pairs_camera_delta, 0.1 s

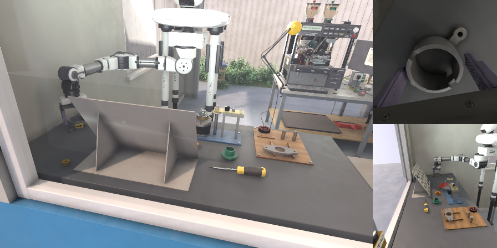R -533 -21 1112, -4 90 43, 75 -25 61, 89. Base. Camera 517, 4 -90 -43

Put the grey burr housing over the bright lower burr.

position x=+0 y=+0 z=+0 grip=-30
